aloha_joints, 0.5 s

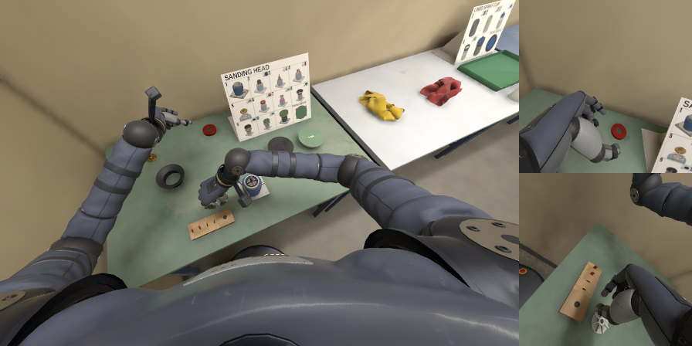R joints 47 16 -79 104 64 -63 -24, 330 106 109, 0 -1 -100, -23 97 -1, 5, tips 15 33 125, 15 61 125, 6 43 74, -9 40 66, -21 39 60. L joints 25 34 -28 110 10 -66 100, 628 201 242, 53 -53 -66, -71 -71 0, 40, tips 15 -9 124, 15 -84 125, 6 -43 74, -10 -40 66, -21 -39 60. Torso joints 856. Base. Camera 115 -10 689, 48 -7 -87, -14 -99 0
[0.444, 0.599, -0.490, 1.926, 0.182, -1.147, 1.746, 0.41, 0.015, -0.009, 0.124, 0.015, -0.084, 0.125, 0.006, -0.043, 0.074, -0.010, -0.040, 0.066, -0.021, -0.039, 0.060, 0.825, 0.271, -1.378, 1.816, 1.116, -1.102, -0.415, 0.05, 0.015, 0.033, 0.125, 0.015, 0.061, 0.125, 0.006, 0.043, 0.074, -0.009, 0.040, 0.066, -0.021, 0.039, 0.060, 0.856, 0.000, 0.000, 0.000]

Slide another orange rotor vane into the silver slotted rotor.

[0.444, 0.599, -0.491, 1.925, 0.182, -1.146, 1.746, 0.41, 0.014, -0.009, 0.124, 0.015, -0.084, 0.125, 0.006, -0.043, 0.074, -0.010, -0.041, 0.066, -0.021, -0.039, 0.060, 0.762, 0.043, -1.467, 1.656, 0.972, -1.061, -0.350, 0.05, 0.014, 0.032, 0.125, 0.015, 0.061, 0.125, 0.006, 0.043, 0.074, -0.009, 0.040, 0.066, -0.021, 0.039, 0.059, 0.856, 0.000, 0.000, 0.000]
